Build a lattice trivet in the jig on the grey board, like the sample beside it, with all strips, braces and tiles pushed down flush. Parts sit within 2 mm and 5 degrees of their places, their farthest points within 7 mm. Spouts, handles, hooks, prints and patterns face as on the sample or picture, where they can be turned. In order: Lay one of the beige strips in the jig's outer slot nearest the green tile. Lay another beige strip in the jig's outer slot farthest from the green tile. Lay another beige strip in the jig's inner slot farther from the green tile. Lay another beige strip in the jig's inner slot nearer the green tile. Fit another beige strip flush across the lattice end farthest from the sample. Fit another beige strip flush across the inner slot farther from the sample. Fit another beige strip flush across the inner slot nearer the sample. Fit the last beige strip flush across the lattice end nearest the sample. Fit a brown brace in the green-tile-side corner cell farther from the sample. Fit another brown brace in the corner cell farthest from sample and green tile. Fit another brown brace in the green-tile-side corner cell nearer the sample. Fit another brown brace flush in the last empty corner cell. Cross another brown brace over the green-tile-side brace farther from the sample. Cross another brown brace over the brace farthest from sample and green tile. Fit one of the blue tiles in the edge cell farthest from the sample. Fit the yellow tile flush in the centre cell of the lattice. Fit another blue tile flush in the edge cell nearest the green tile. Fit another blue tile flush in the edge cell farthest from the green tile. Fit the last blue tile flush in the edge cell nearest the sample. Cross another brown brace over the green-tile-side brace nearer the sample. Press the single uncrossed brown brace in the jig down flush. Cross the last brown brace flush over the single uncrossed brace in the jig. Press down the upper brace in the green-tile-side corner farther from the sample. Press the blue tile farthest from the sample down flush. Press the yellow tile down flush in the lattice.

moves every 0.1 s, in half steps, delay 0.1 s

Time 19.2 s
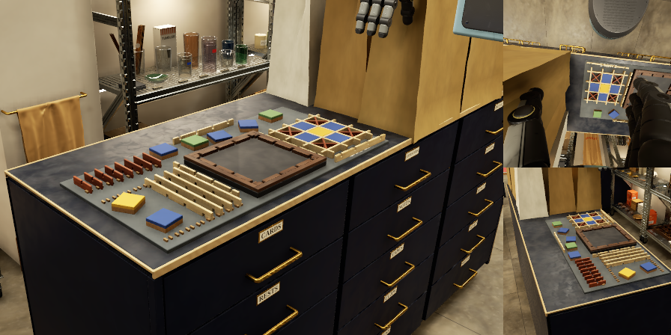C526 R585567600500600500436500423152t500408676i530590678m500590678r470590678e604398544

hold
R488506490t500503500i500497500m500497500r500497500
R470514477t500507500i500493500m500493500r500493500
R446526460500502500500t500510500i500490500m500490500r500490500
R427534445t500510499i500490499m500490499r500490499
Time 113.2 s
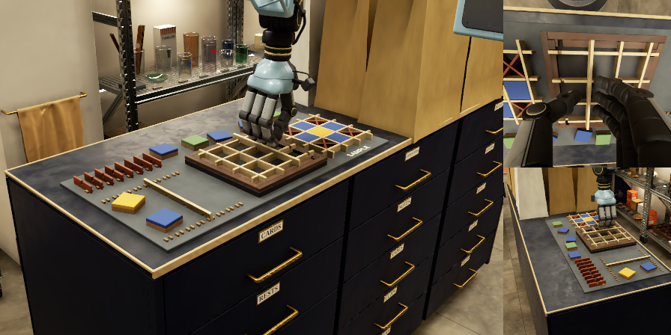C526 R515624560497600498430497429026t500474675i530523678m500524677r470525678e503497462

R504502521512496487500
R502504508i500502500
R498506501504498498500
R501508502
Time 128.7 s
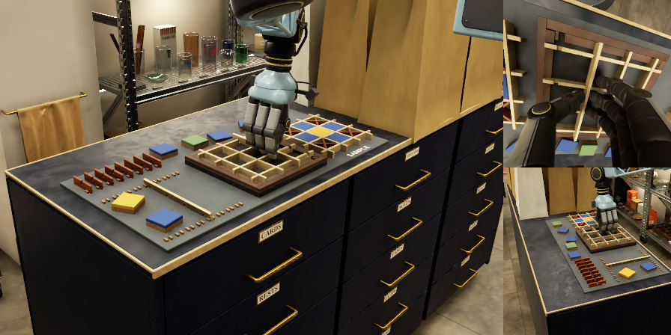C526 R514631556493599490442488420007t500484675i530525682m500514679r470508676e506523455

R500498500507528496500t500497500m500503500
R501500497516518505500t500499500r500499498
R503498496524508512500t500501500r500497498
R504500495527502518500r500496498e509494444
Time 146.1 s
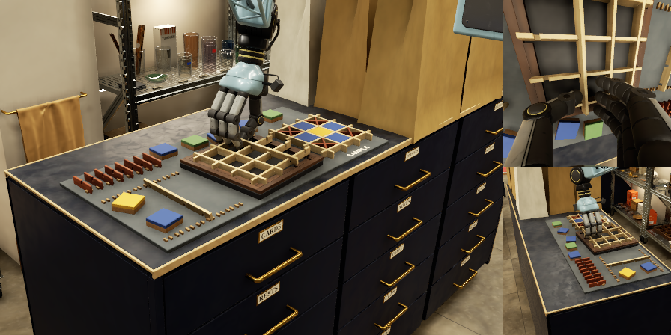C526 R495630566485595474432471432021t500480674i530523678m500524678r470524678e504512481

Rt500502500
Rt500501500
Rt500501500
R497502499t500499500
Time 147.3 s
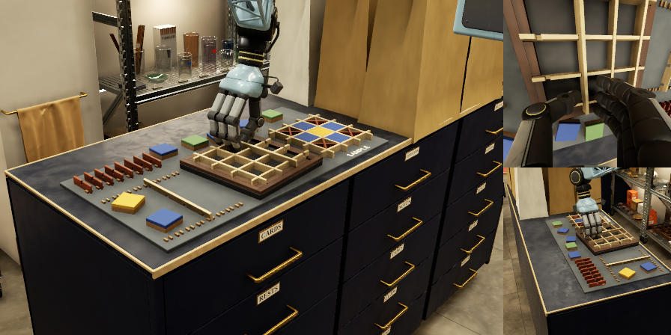C526 R495631567485595474433471432023t500477675i530523678m500524678r470524678e504513482

R505496506t500495501e501504502
Rt500496501
hold
hold
R499500498502494499500t500503500i500497500m500497500r500497500
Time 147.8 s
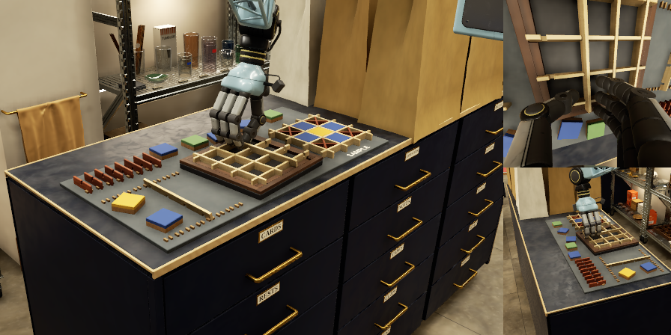C526 R496631568485595474432471432027t500473676i530523678m500524678r470524678e505513482

R497498495504490498500t500505500i500495500m500495500r500495500
R497498495502488499500t500506500i500495500r500495500
R496496497500490500500t500506500i500495500m500495500r500495500
R498498501500494500500t500506500i500495500m500495500r500495500
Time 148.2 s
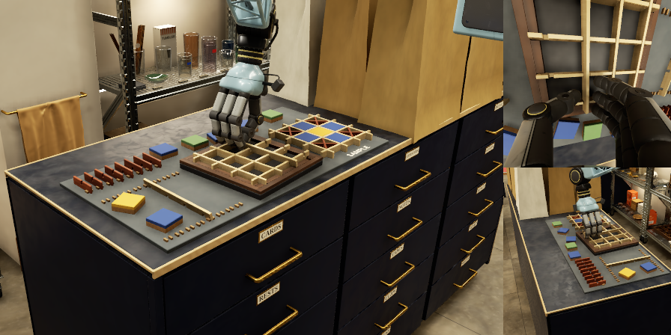C526 R495630567487596474437472427017t500479676i530518678m500519678r470519678e504514481

Rt500506500i500495500m500495500r500495500
Rt500506500i500495500m500495500r500495500
Rt500506500i500495500m500495500r500495500
Rt500501500i500495500m500495500r500495500
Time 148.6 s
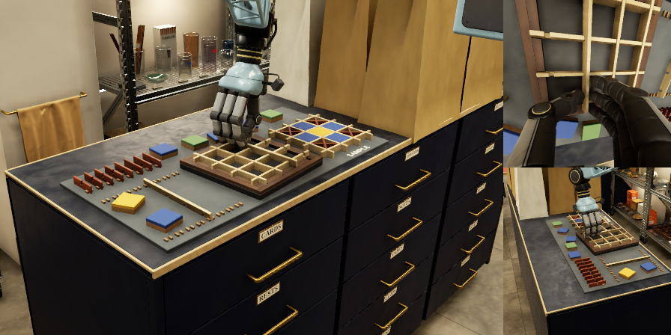C526 R495630567488596474438472427006t500484676i530513678m500513678r470513678e504514481

R500502500i500494500m500498500r500499500
Rt500509496i500496498m500496498r500496498
R502506499t500518492i500493496m500493496r500493496
R500508500t500524488i500490494m500490495r500489495
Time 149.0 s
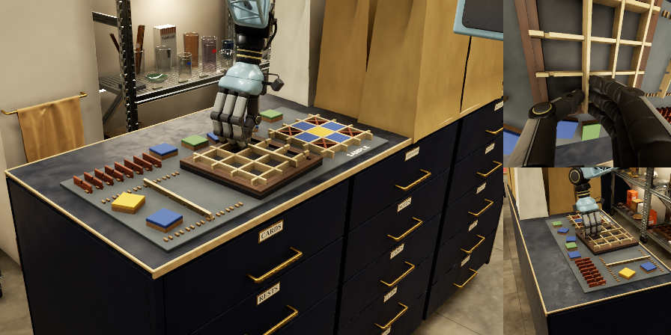C526 R495630567488596474438472427004t500485676i530511679m500512678r470512678e504514481

R500508500t500522489i500489495
Rt500521490m500489496
hold
Rt500520491
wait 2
R499506498494500505500
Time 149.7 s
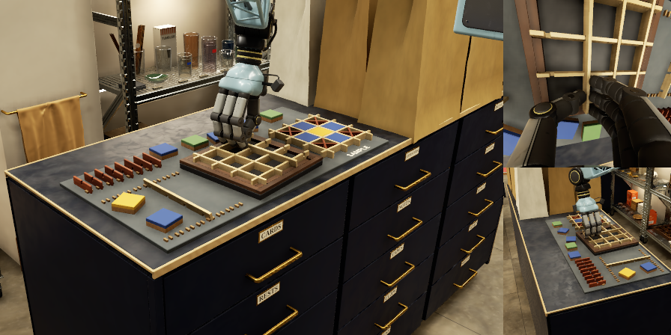C526 R495631567488596474438473427002t500487675i530511678m500512678r470512678e504514481

R499506498488500511500
R499508498484500513500e506504546
R499508498484500513500
R498508496486500512500
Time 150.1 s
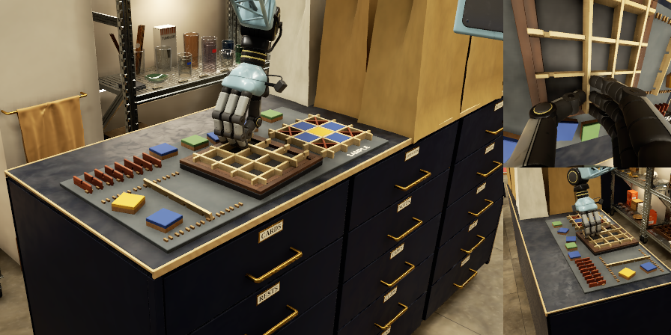C526 R495631567481592466440462429002t500487675i530512678m500512678r470512678e505513488

R497510495489500510500
hold
R496512493
hold
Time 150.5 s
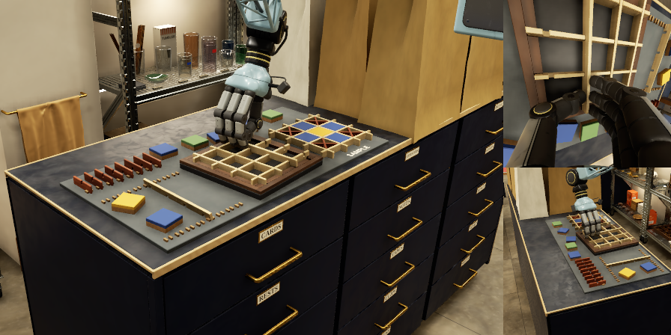C526 R496631567478590463442457431002t500487675i530512678m500512678r470512678e506513492

hold
R495514494500500500500
R495516496501500497500
R497518495504500495500
R497518495508500494500
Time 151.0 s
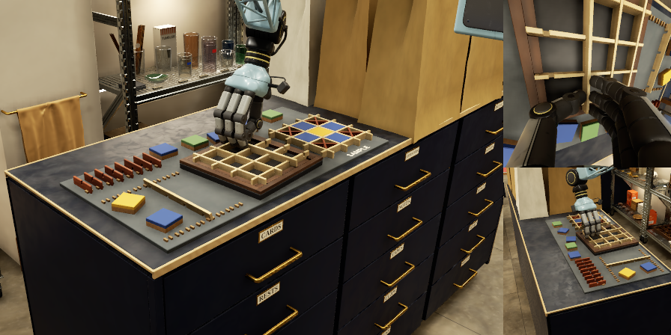C526 R495631568479591463441458431002t500487675i530512678m500512678r470512678e506513491

R496518493510500493500
R496518493508498494500
hold
hold
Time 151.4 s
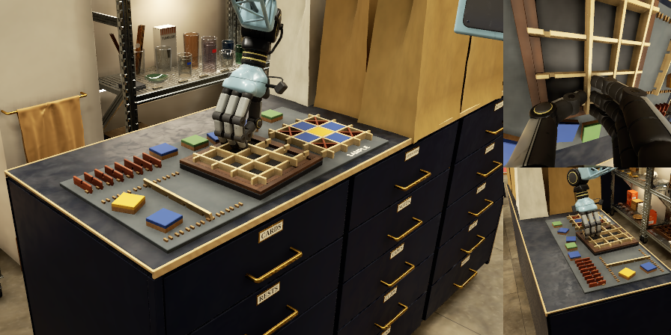C526 R496632568483594469440465428001t500488674i530512678m500512678r470513678e505514486

R497512495
R498508496
R498504496e501508493
R498502496
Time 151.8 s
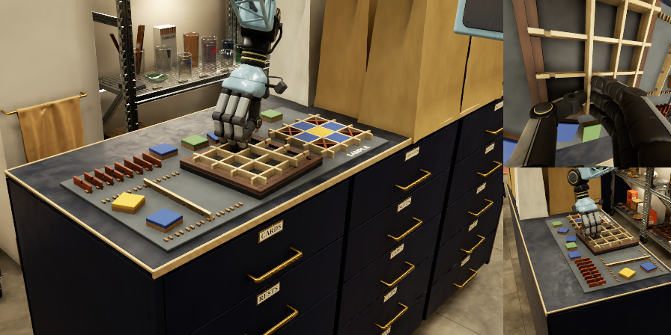C526 R496632568483594469440465428001t500488674i530512678m500512678r470512678e505514486

R499500498500500500500
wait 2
Rt500510496i500494498m500494498r500494498
Rt500501500i500499500m500500501r500500501
Rt500499500i500501500m500501500r500501500
hold
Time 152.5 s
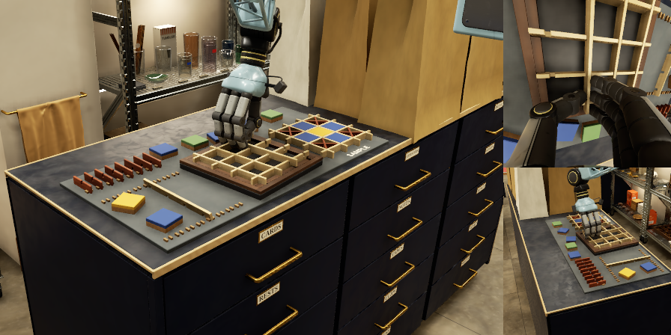C526 R495632567484594469440466428004t500486675i530514679m500514679r470514678e505514486

Rt500499499i500501499m500501499r500501499
Ri500501500
R499500498t500495500i500505500m500505500r500505500
Rt500490501i500508500m500508500r500508500
Rt500484501i500511500m500511500r500511500
Rt500483501i500509500m500509500r500509500
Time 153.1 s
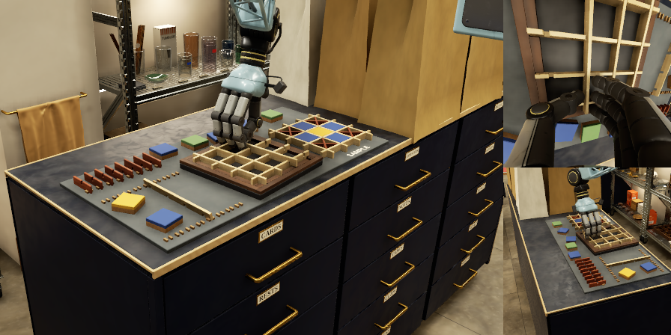C526 R495632567483594469440465428015t500481675i530519678m500519678r470519678e505514485

Rt500484501
Rt500486501
Rt500488502
Rt500489503
